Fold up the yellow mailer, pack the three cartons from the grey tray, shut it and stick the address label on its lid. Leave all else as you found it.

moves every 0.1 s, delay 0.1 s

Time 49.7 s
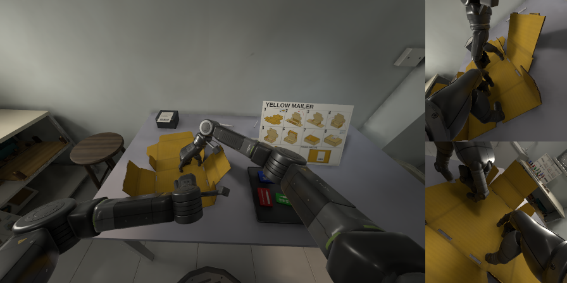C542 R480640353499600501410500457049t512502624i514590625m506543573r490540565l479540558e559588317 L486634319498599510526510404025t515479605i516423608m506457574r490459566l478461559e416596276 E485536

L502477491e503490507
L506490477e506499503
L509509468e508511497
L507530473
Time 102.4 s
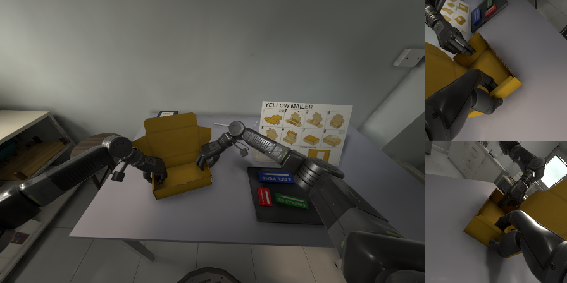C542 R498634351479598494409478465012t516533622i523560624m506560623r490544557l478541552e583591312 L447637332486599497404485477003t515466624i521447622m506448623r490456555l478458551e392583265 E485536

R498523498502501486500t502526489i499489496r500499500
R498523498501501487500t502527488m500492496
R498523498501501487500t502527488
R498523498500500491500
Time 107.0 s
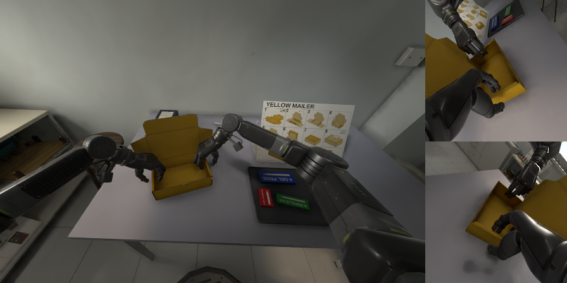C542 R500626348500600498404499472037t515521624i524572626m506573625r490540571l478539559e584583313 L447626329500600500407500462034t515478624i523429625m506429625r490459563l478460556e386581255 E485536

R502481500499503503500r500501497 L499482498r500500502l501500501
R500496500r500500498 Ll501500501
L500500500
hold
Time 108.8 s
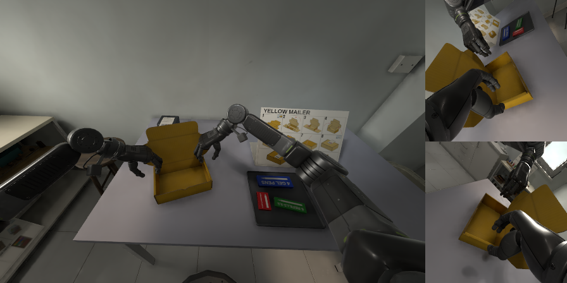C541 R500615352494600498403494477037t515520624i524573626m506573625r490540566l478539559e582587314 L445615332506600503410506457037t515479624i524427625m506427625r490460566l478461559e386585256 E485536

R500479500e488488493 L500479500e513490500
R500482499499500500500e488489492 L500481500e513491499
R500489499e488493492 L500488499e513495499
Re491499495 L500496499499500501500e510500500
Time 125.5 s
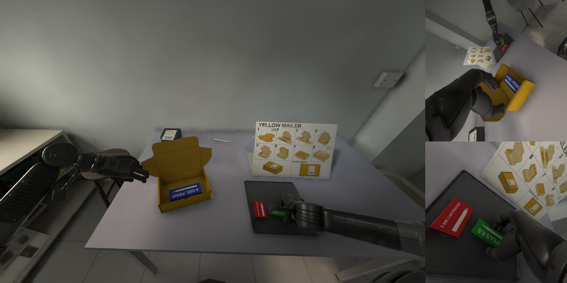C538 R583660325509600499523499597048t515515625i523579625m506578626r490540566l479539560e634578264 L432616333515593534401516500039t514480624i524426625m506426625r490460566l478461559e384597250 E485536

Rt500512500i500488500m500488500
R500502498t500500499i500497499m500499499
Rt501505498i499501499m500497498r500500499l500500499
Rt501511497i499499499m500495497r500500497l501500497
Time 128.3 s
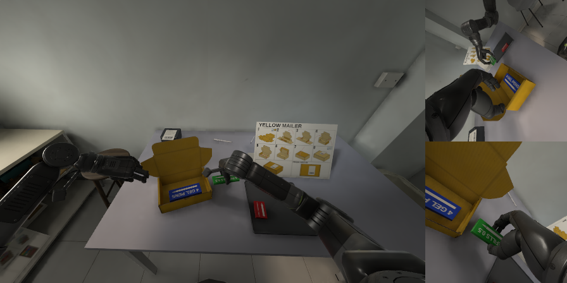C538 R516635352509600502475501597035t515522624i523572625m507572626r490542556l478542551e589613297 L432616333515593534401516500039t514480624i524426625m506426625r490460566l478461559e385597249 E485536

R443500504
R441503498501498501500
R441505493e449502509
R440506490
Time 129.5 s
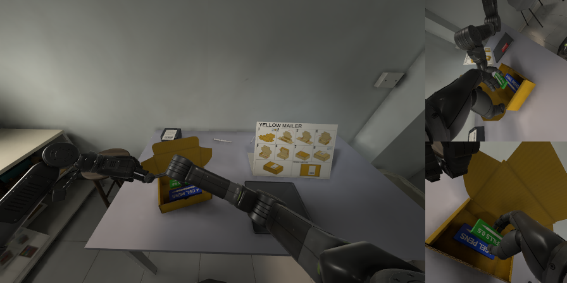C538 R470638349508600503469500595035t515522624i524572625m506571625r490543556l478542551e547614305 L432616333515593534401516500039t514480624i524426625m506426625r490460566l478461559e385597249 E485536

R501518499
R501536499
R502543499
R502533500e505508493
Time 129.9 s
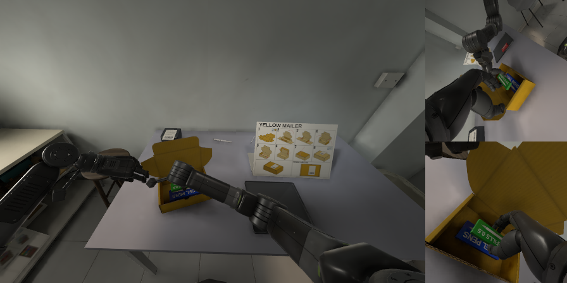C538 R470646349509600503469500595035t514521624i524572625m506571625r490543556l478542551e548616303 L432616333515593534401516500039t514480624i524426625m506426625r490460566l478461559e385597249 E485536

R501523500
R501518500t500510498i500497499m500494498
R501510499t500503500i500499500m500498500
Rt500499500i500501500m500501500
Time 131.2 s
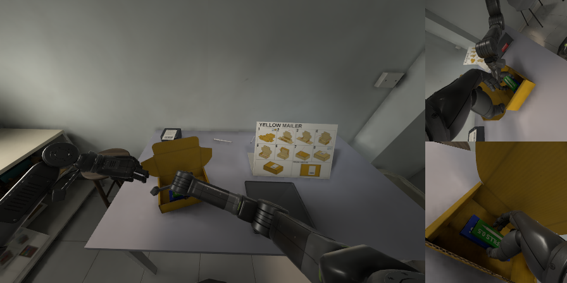C538 R470656349508600503469500595052t514514625i524582626m506580626r490540561l478540556e549619300 L432616333515593534401516500039t514480624i524426625m506426625r490460566l478461559e385597249 E485536

Rr500501503l500500502
Rr500500502
hold
Rl501500501
hold
Rl501499501
R501486499
R502464498
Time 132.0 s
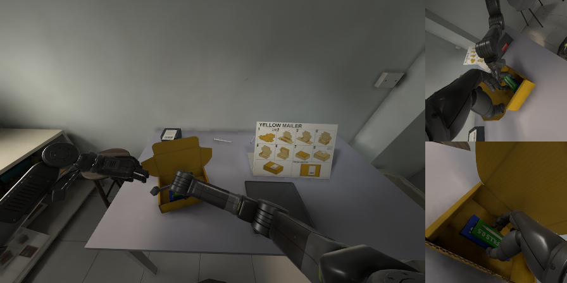C538 R470656349508600503469500595051t515514625i524580626m506580626r490540566l479539559e549619300 L432616333515593534401516500039t514480624i524426625m506426625r490460566l478461559e385597249 E485536

R507448499
R516450500500500501500
R530462504499500501500e523490511
R546477508499500503500
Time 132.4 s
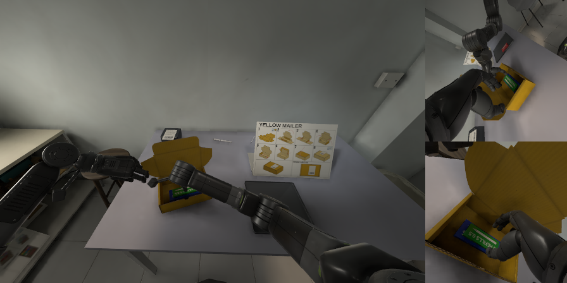C538 R473641349508600503469499595051t515514625i524580626m506580626r490540566l479539560e550616303 L432616333515593534401516500039t514480624i524426625m506426625r490460566l478461559e385597249 E485536

R557488510498500503500
R563493510498500504500
R562494507498500504500t500495500i500505500m500505500
R561496502499502504500t500489500i500511500m500511500
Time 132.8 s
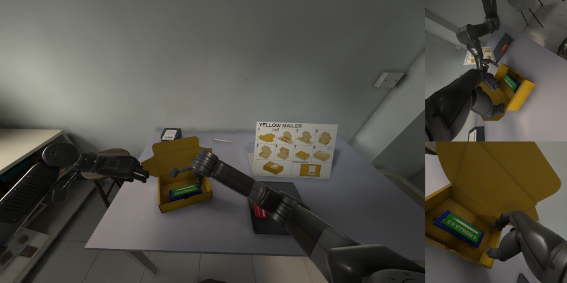C538 R491635352504600502469500595051t515514625i524580626m506580626r490540566l479539560e567615304 L432616333515593534401516500039t514480624i524426625m506426625r490460566l478461559e385597249 E485536

R559499493499505503500t500484500i500516500m500516500e554498481
R557502484500511501500t500487500e549498477
R555504476500515500500
R553506469500517500500i500502499
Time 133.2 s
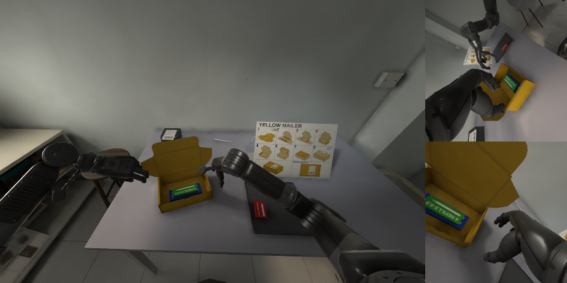C538 R513635351500600501475499597081t515499625i524595626m506595626r490540566l479539560e587615297 L432616333515593534401516500039t514480624i524426625m506426625r490460566l478461559e385597249 E485536

R553507466499517500500
R552508465499517499500
R552510467499516499500
R551516470500514499500
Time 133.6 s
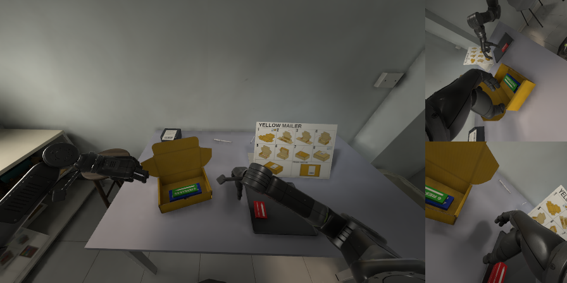C538 R533637340500600501496499600085t515496625i524597625m506596626r490540566l479539560e603614284 L432617333515593534401516500039t514480624i524426625m506426625r490460566l478461559e385598249 E485536

R552523476500509500500
R550531481500505500500e547463461
R540528488e536465472
R521516494
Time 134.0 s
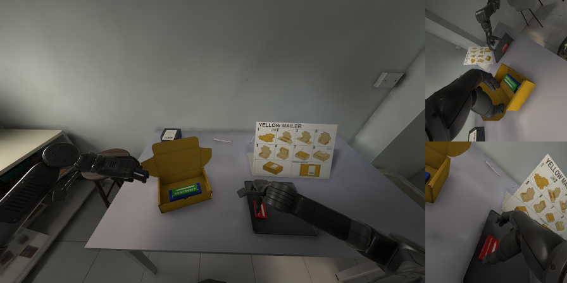C538 R552645330500600501510499600085t515496625i524597625m506596626r490540566l479539560e620605269 L432616333515593534401516500039t514480624i524426625m506426625r490460566l478461559e385598250 E485536

R506504499
hold
hold
hold
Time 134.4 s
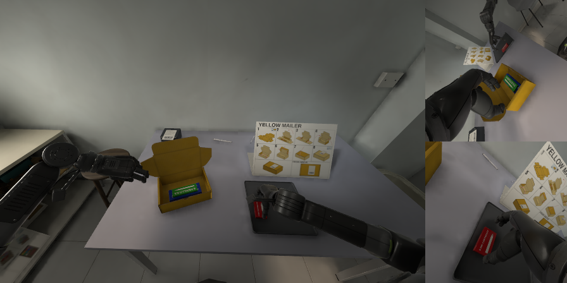C538 R557650329500600501510499599085t515496625i524597625m506596626r490540566l479539560e625600266 L432616333515593534401516500039t514480624i524426625m506426625r490460566l478461559e384597250 E485536

hold
R500500499
hold
R499500499
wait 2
R499510499
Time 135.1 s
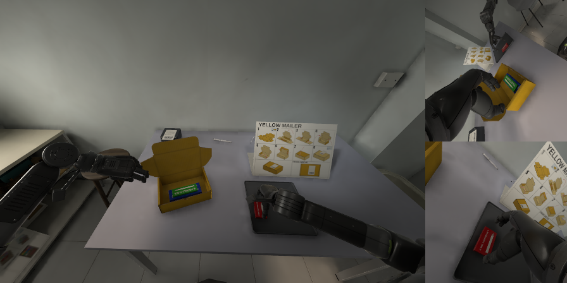C538 R557650329500600501510500599085t515496625i524597625m506596626r490540566l479539560e625600266 L432616333515593534401516500039t514480624i524426625m506426625r490460566l478461559e384597250 E485536

R499520498
R499528498
R499525499
R499516500
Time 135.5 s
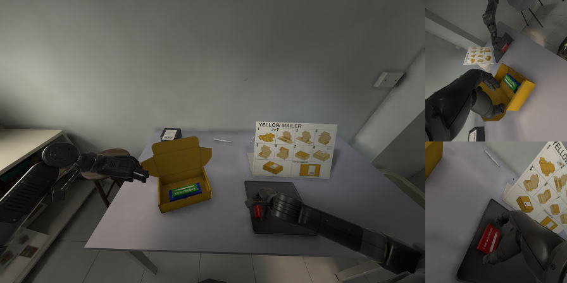C538 R557656328500600500510500599085t515496625i524597625m506596626r490540566l479539560e624603264 L432616333515593534401516500039t514480624i524426625m506426625r490460566l478461559e384597250 E485536

hold
R500501500
Rt500502500i500496501m501498500
Rt500507500i500490501m501492500
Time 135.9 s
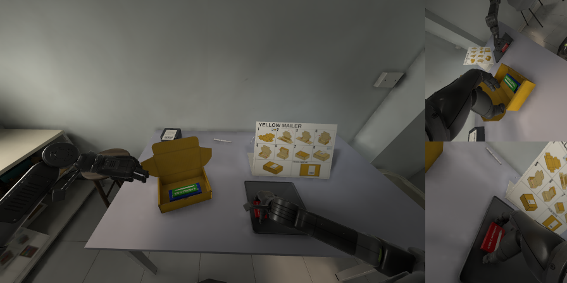C538 R557660328500600501510499599085t515496625i524597625m506596625r490540566l479539560e623605263 L432616333515593534401516500039t514480624i524426625m506426625r490460566l478461559e384597250 E485536

Rt500511500i500487500m500488500
Rt500510500m500488500
Rt500499500i500503500m500495500
Rt500503500i499500500m500499500
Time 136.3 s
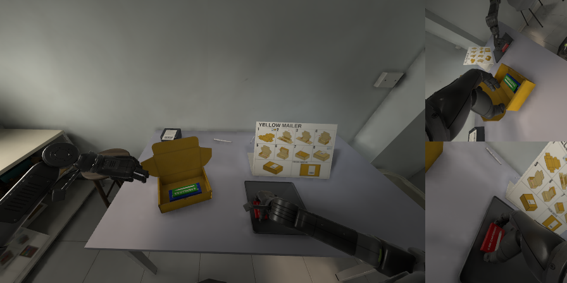C538 R557660329500600501510499599071t515502624i524588625m506589625r490540566l479539560e623605263 L432616333515593534401516500039t514480624i524426625m506426625r490460566l478461559e385597250 E485536

Rt500509501i499497500m500498500r500500498l500501498
Rt501515501i500493500m500495500r500500497l500500497
Ri500494500l501500497
Rt501514500m500493499r500500497l501500497
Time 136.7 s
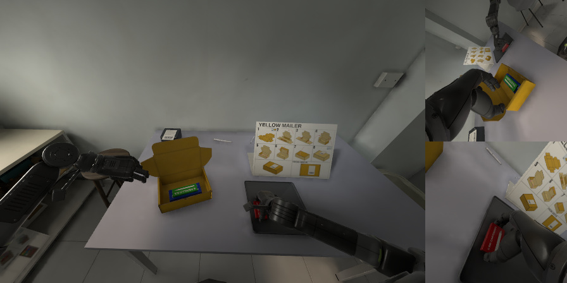C538 R557660328500600501510499599071t515502625i523588625m506589625r490540564l479539558e623605263 L432616333515593534401516500039t514480624i524426625m506426625r490460566l478461559e385597250 E485536

Rr500500497
Rl500500498
R500497500m500494500r500500497l500500498
R498482501
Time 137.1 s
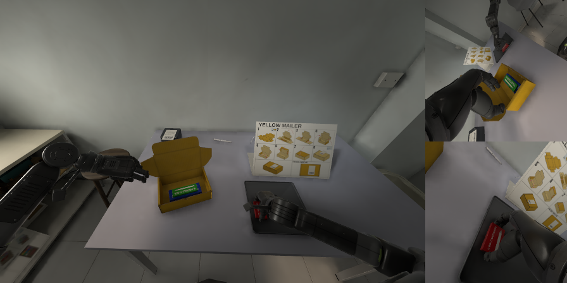C538 R557660328500600501510500599070t515503625i524588625m506588625r490540561l479539555e623605263 L432616333515593534401516500039t514480624i524426625m506426625r490460566l478461559e384597250 E485536

R495465502r500501497l500501498
R487452504
R479451507500499500500
R468459514500495500500t500512500r500501499l500501499
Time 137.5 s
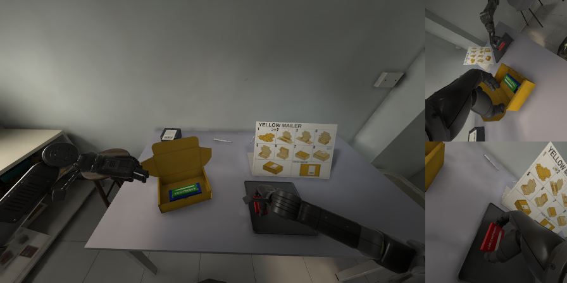C538 R554648329500600501510499599070t515503625i524588625m507589625r490541558l479540553e622604266 L432616333515593534401516500039t514480624i524426625m506426625r490460566l478461559e384597250 E485536

R460471520499491500500
R453483526499488500500
R450489529500486500500r499501499l500501499
R449492531500486500500e457511539
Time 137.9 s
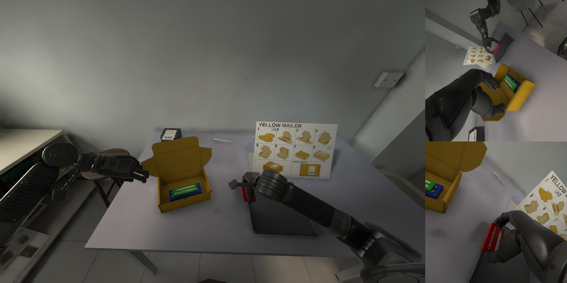C538 R539638337500600500499500600070t515503625i524588625m507589625r490541557l478541552e611611279 L432616333515593534401516500039t514480624i524426625m506426625r490460566l478461559e385597249 E485536

R449493531501486500500e458506537
R449493530501486500500r500501499e458502534
R448494527501486500500
R448495522500487501500
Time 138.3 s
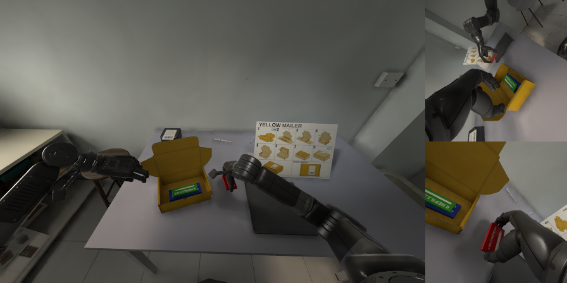C538 R519635348501600500480500598070t515503625i524588625m507589625r490542556l478542551e594614293 L432616333515593534401516500039t514480624i524426625m506426625r490460566l478461559e385597249 E485536

R446498515500489501500
R445500507
R443503499
R442504493
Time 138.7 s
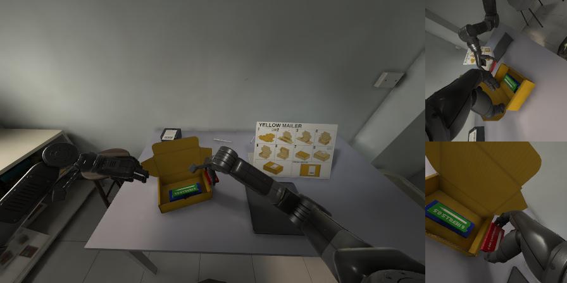C538 R499635354500600500468501595070t515503625i524588625m507589625r490543556l478542551e577615301 L432616333515593534401516500039t514480624i524426625m506426625r490460566l478461559e385597249 E485536

R442506490
R442506489
R446506489e454498503
R463503492
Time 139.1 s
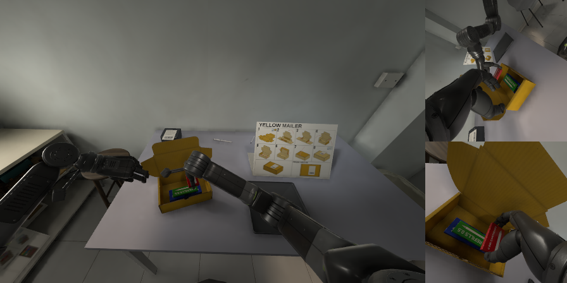C538 R477637350500600500469500595070t515503625i524588625m507589625r490543556l478542551e558616303 L432616333515593534401516500039t514480624i524426625m506426625r490460566l478461559e385597249 E485536

hold
R499499499
hold
hold
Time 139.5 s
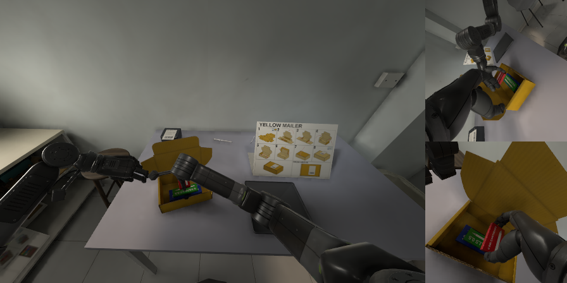C538 R470638349500600500469500595070t515503625i524588625m507589625r490543556l478542551e550615304 L432616333515593534401516500039t514480624i524426625m506426625r490460566l478461559e385597249 E485536

hold
R501516500
R501531500
R502535499
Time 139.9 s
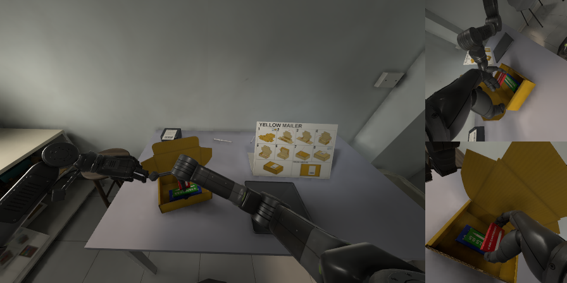C538 R470641349500600500469500595070t515503625i524588625m507589625r490543556l478542551e550616304 L432616333515593534401516500039t514480624i524426625m506426625r490460566l478461559e385597249 E485536

R501525499
R501518499
R501515499t500509500i500495500m500495499
R501509499t500503500i500498500m500498500
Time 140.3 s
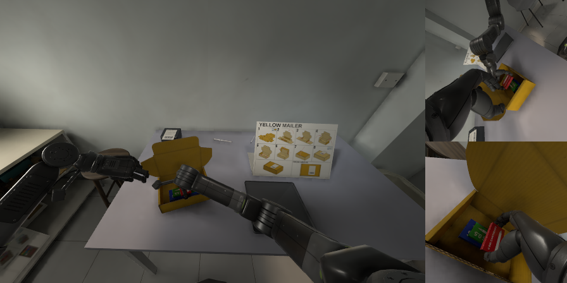C538 R470651349500600500469500595070t515503625i524588625m507589625r490543556l478542551e551619300 L432616333515593534401516500039t514480624i524426625m506426625r490460566l478461559e385597249 E485536

Rt500499500i500501500m500501500
R501499500t500499500i500502500m500502500
Rt500499500i500502500m500502500
Rt500498500i500503500m500503500
Rt500495500i500507500m500507500r500499501l500499501
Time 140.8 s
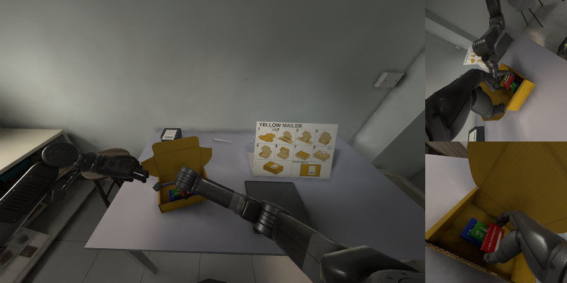C538 R470653349500600500469500595074t515501624i524590625m507590625r490543556l478542551e552620299 L432616333515593534401516500039t514480624i524426625m506426625r490460566l478461559e385597249 E485536

Rr500497503
Rt500498500r500498506l501498505
Rl501499503
Ri500501500r500500503l501499506
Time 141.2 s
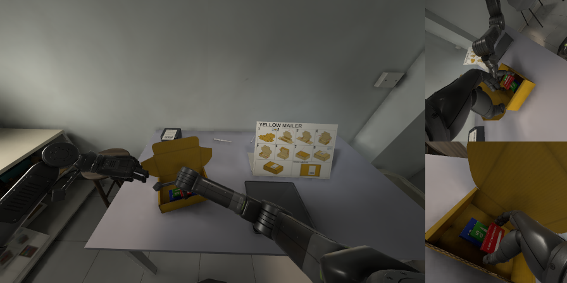C538 R470653349500600500469500595085t515496624i524596625m507597625r490540559l478541553e552620299 L432616333515593534401516500039t514480624i524426625m506426625r490460566l478461559e385597249 E485536

Rr500500502
Rr500500502l500499504
Rr500500502l500500502
Rr500500502
